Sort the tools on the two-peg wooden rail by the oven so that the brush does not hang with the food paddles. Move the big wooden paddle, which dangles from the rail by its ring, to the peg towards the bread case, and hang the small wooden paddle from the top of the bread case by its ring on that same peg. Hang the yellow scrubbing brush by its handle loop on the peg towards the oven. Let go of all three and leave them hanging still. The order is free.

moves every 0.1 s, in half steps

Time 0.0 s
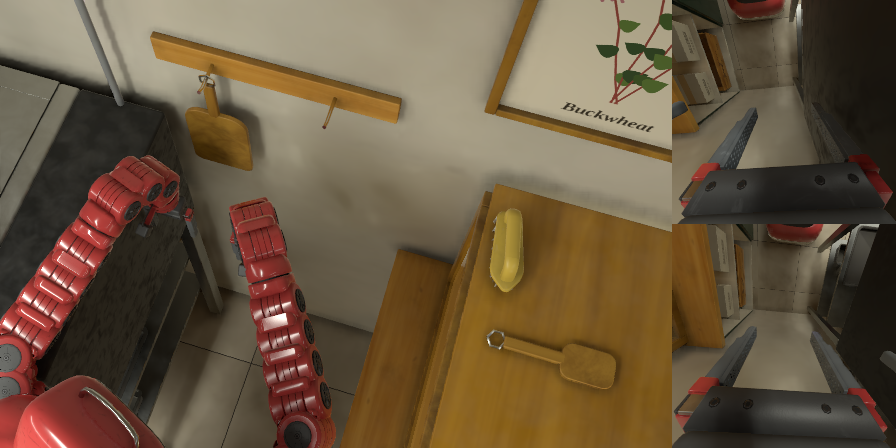C566 R466919408500600500404500529080e480851360 L419917427500600500404500529080e389850387

R500498497 L500498497
R500494497 L500492497
R500480497e498482504 L500480497e504482505
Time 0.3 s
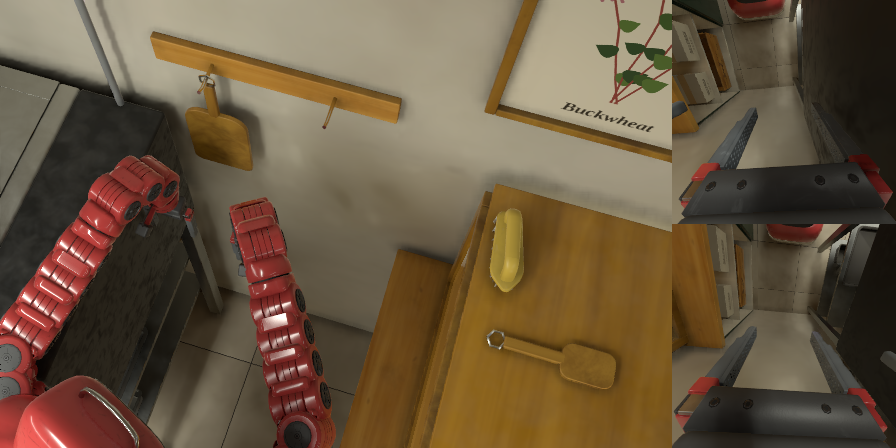C566 R466919408500600500404500529080e480851361 L419917427500600500404500529080e389850387

R500462497e498464504 L500462497e503462503
R500442497e498444504 L500442497e503444503
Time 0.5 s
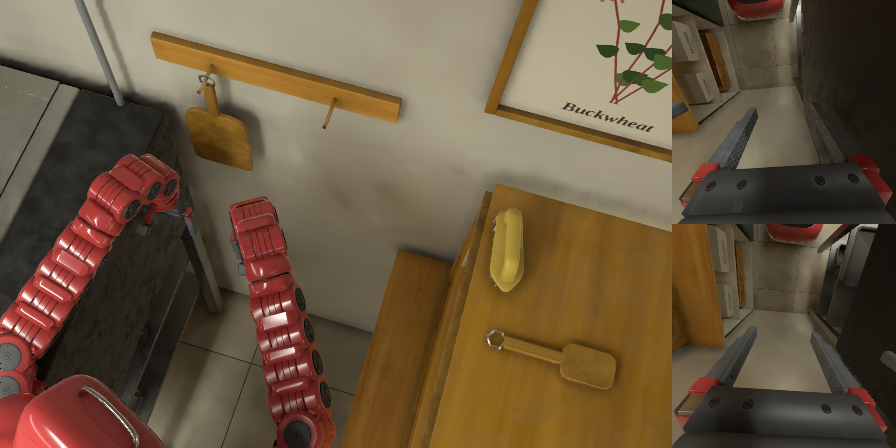C566 R466917408500600500404500529080e480850361 L419915427500600500404500529080e389849387

R499428496e498432504 L499426496e504432505
R499424496e498428504 L499422496e504430505
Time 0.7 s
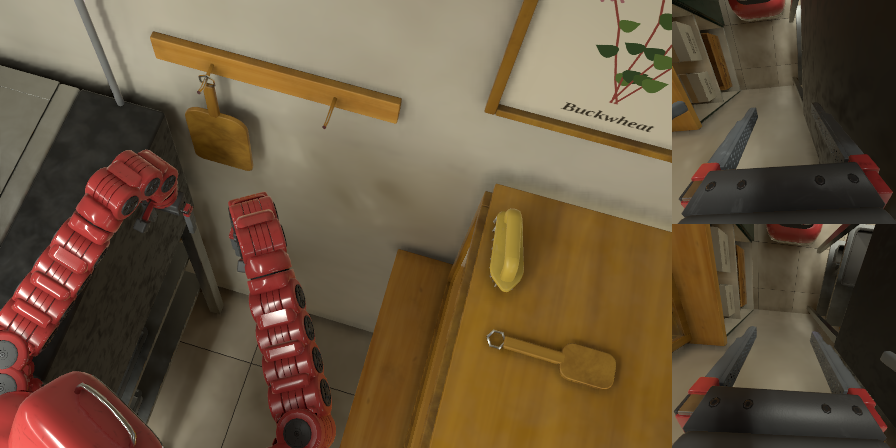C566 R466912408500600500404500529080e480845361 L419910427500600500404500529080e389844387

R500426497e498430504 L500426497e504430505
R500430497e498432504 L499430498e505432503
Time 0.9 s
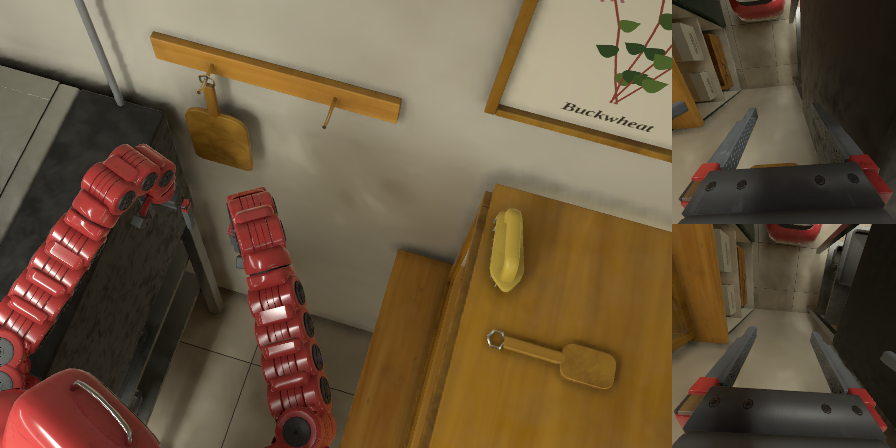C566 R466908408500600500404500529080e480839360 L418905427500600500404500529080e389839387

R500440497e498440504 L500440497e505438503
R500448497e498448504 L500448497e503448503
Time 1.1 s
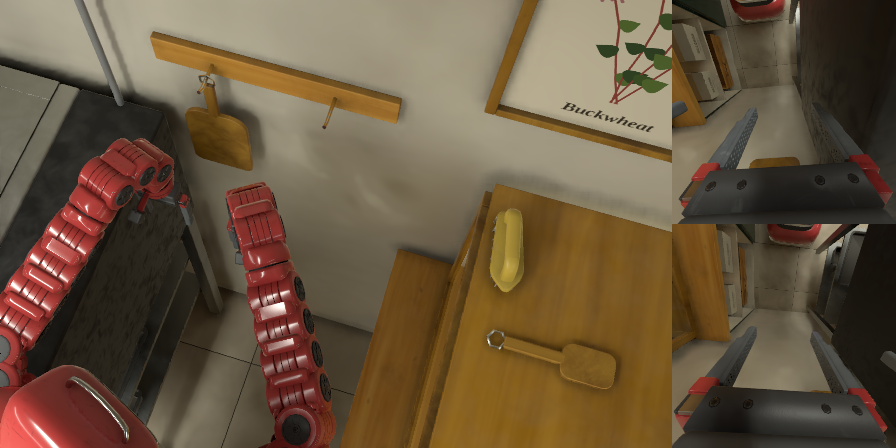C566 R466903408500600500404500529080e480834361 L418900427500600500404500529080e389834387

R500464497e498462504 L500466497e503460503
R502480496 L500480497
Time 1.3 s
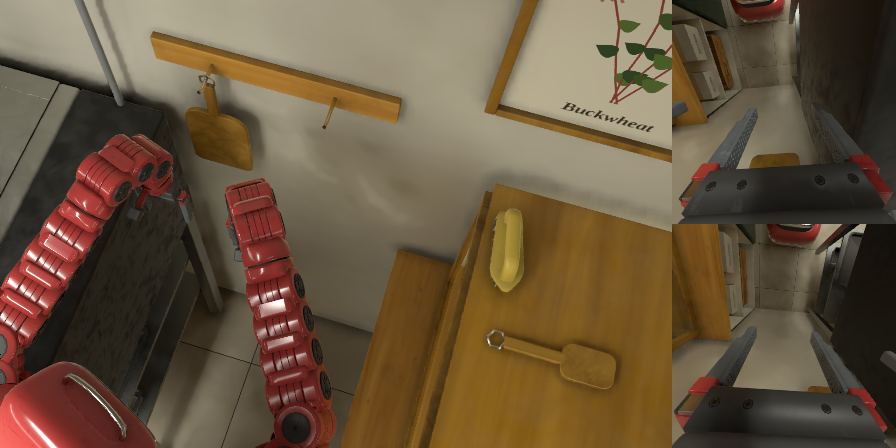C566 R466898408500600500404500529080e480831361 L419896427500600500404500529080e389830387

hold
hold
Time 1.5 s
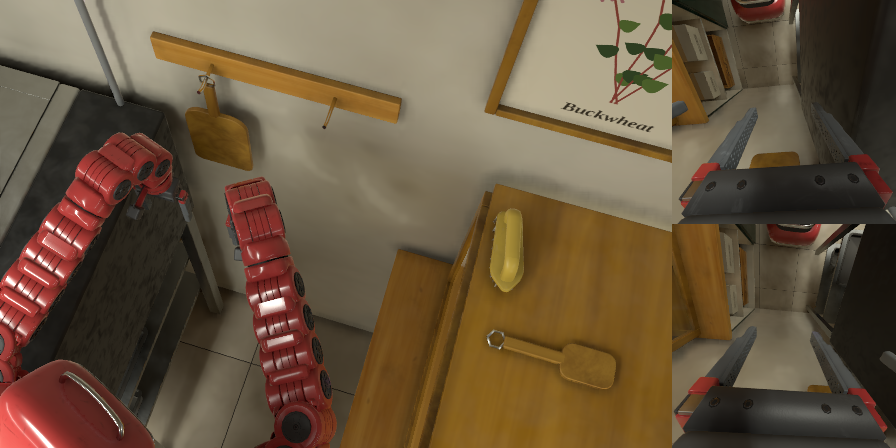C566 R466898408500600500404500529080e480830361 L419895427500600500404500529080e389829387

hold
R510488502505504509500 L505486506507500499500e504506502
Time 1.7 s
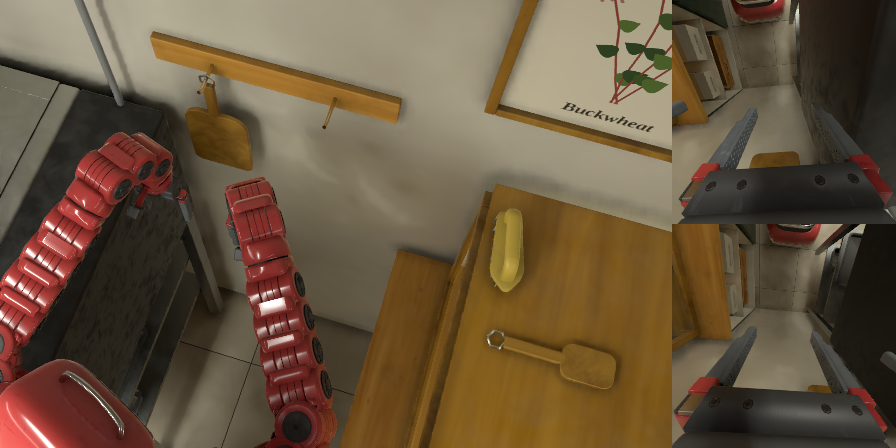C566 R466898408500600500404500529080e480830360 L419895427500600500404500529080e389829387

R521478508509510519500 L512472519514500495495
R539462517516516534500 L523454536525500492500
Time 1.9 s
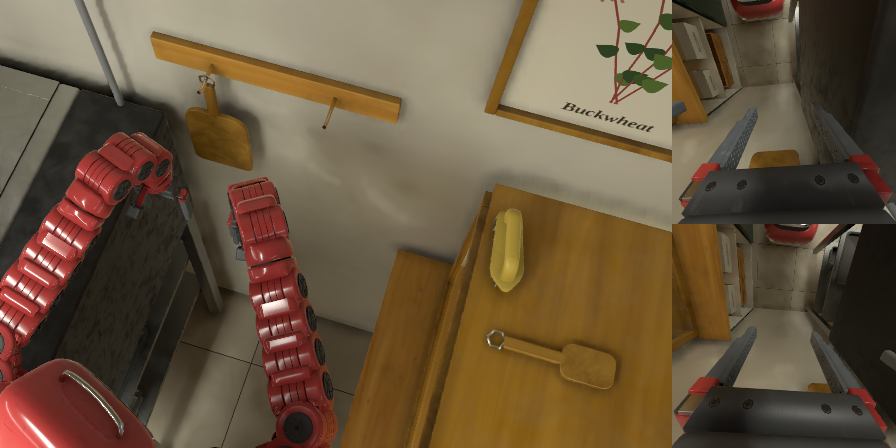C566 R467897409497600501405497531080e482831360 L419894428500600502404500529076e389829387

R552450523522522547497e615520471 L534438550533500489496
R568438528529528557500 L541428562540500488500
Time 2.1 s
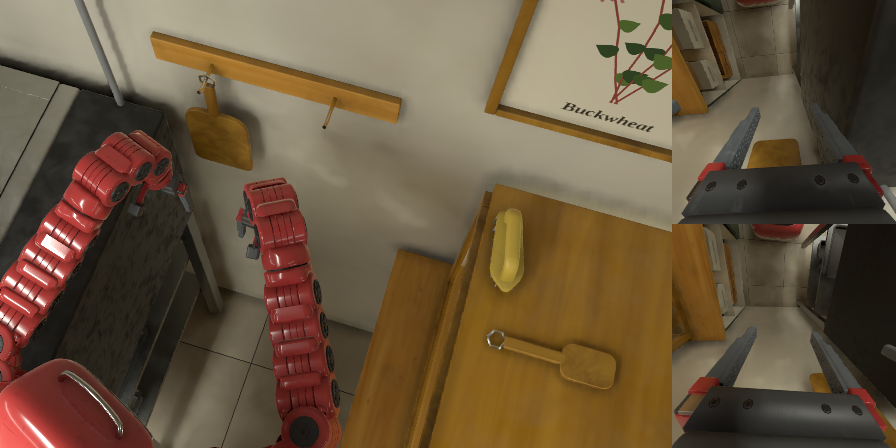C566 R469894410490599505406489534080e490832358 L420891431502600507404500529072e389828386

R580428531534532566495 L545420570545500487496
R586420528539536569500 L546414571546500486500
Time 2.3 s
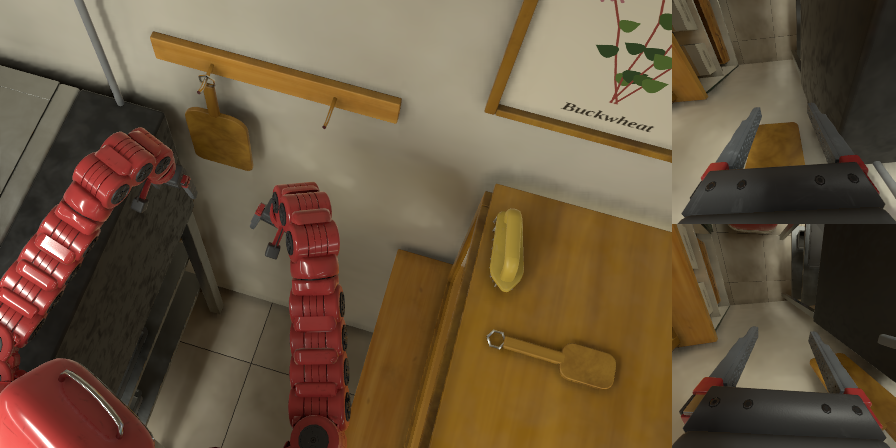C566 R474890413477596513412473539075e500835354 L423886436505598517404500529068e390826385

R589420526542538569500 L546410574548500485496
R591422519545540567500e627554402 L545408572548500485500
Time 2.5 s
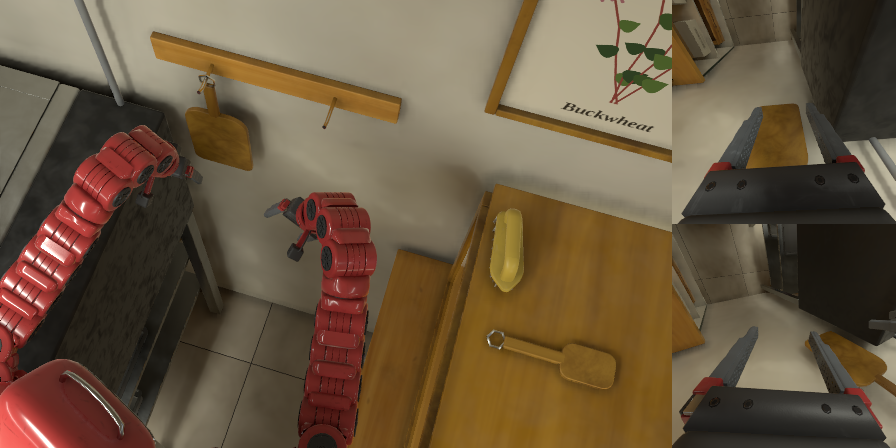C566 R480884415462589525422454543075e510842350 L427880441508595529404500529064e390825384

R588424516548542564497e602562395 L542408569549500483496
R589426507550544560500e572576391 L540410564549500483500
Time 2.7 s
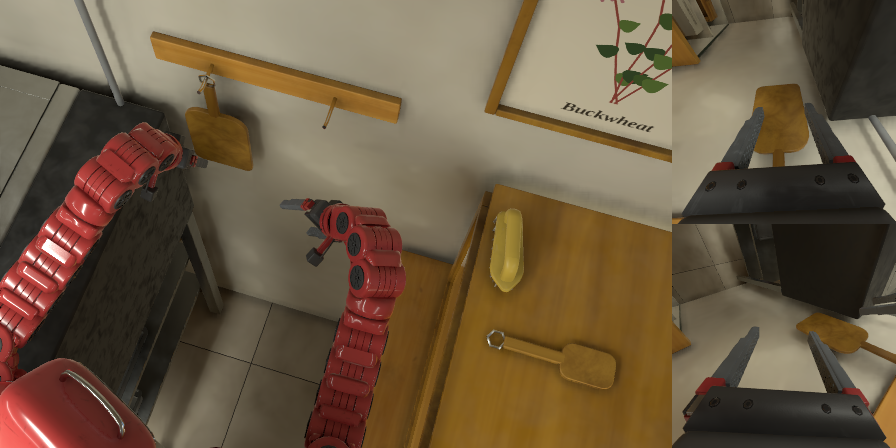C566 R489877418449575543439434544072e519845343 L432871449513589543404500529060e391824383

R585426500552546556500e528610411 L533412556548500485496e553582496
R572432498549544547500e487622445 L528422547543500486500e560588498
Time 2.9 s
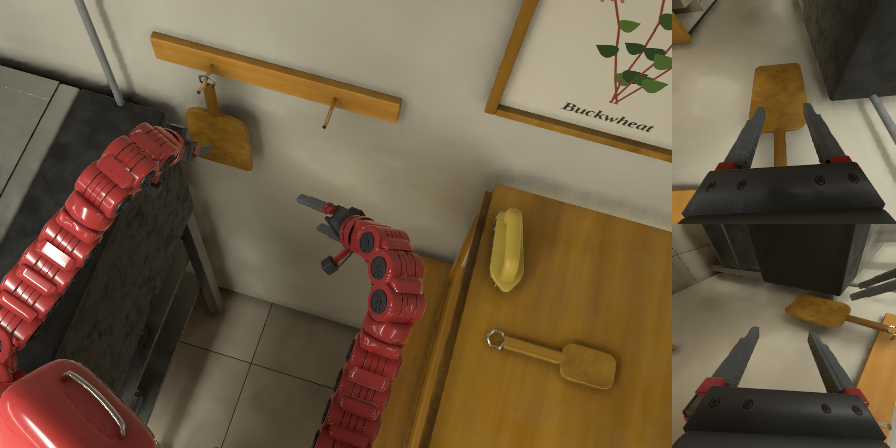C566 R494873418445564554451423542072e522852335 L434866452515585551404500529056e392825381

R562442498543540540500e456618477 L522434540538500488500e564590497
R555454497538536534500e442608500 L510450539532496488500e554570495
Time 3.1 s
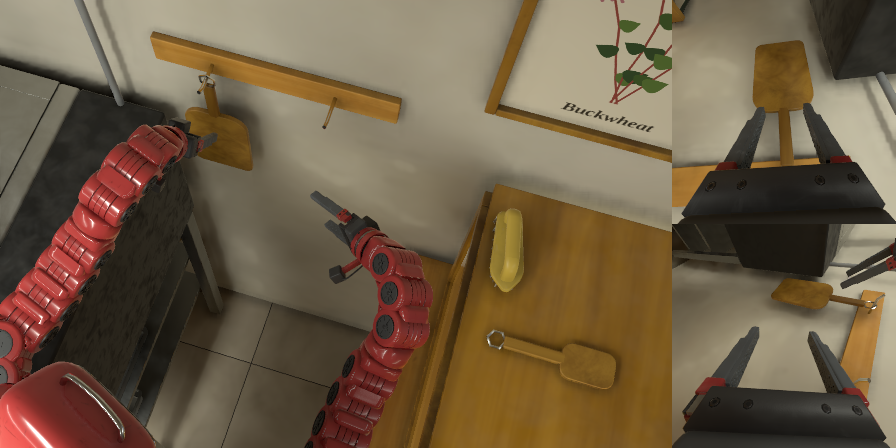C566 R501867418446546571468411534072e520862331 L438858456520576562405500531056e397832381

R553464494535534531497e440600510 L506454534529496491496e539546493
R556464488539540532500e437606510 L511446530532498491500e536536490
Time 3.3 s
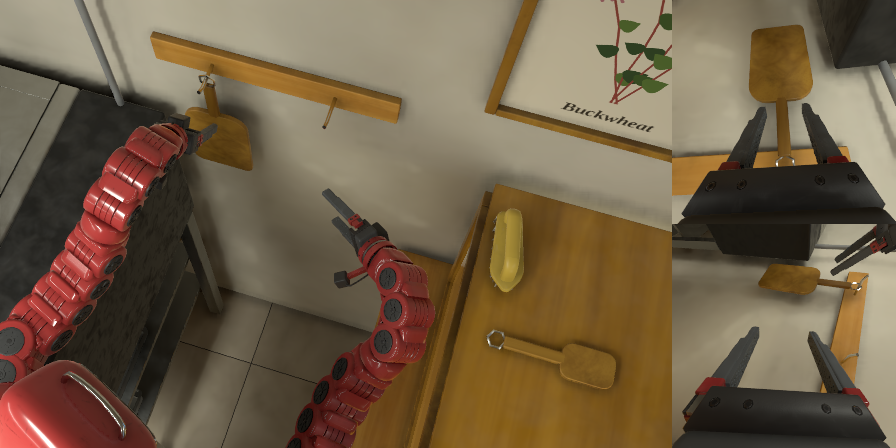C566 R505864418450535579479406528070e515869332 L438855459521571567404500530052e400836381

R562464480543546534500e439614500 L514438525535498491497e538532485
R571462472550552536500e437624489 L514440522535498491500e536534487
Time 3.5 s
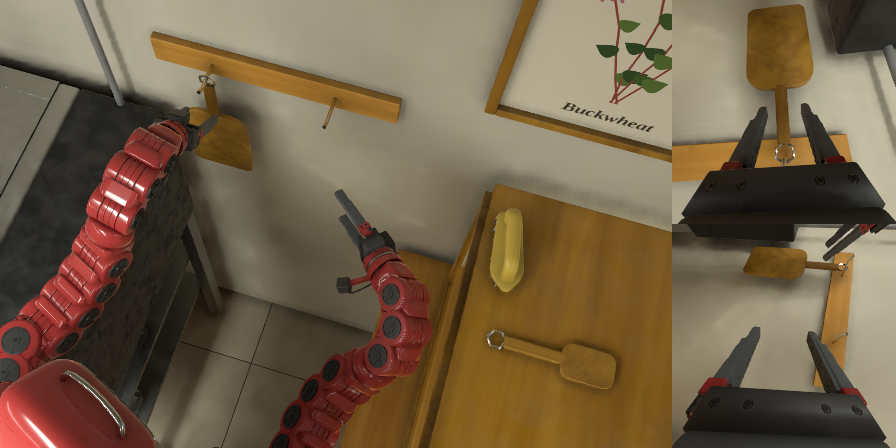C566 R510861416457522587490402520069e511877332 L439851461523564573404500529049e403838380

R576462465553554536500e438628478 L512444519530498492500e539530487
R578462458556556536500e434628467 L510454515525500492500e535530491
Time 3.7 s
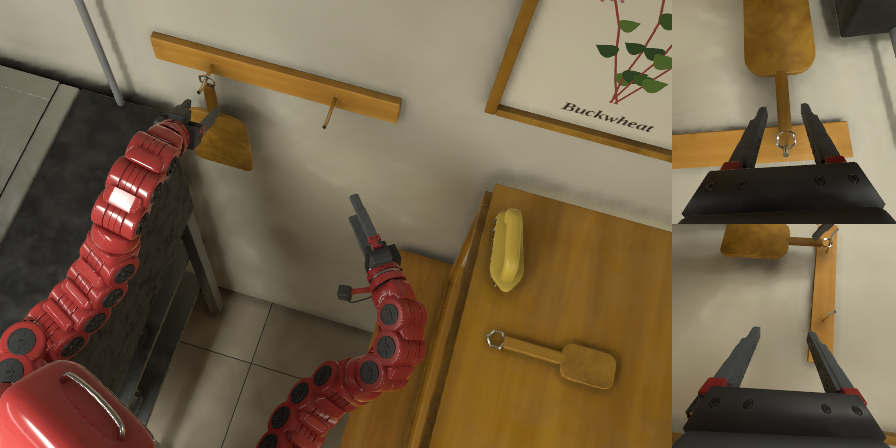C566 R516858414468507595501400507069e506886331 L441846463524557578404500529049e405841379

R575460452557558535497 L505466512519500494500e529524496
R574460445560558535500 L502480506
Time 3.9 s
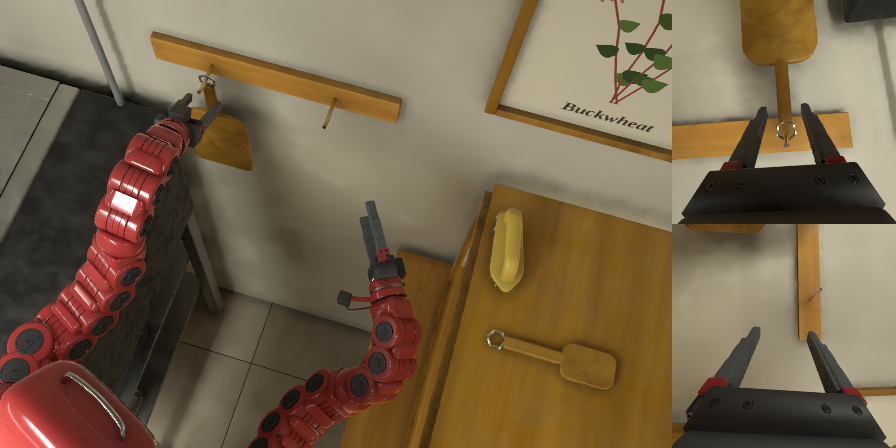C566 R523855411482491598511401492069e502895328 L442843464525553581404500529049e408842378

R576462438560560535500
R579466433559560536500
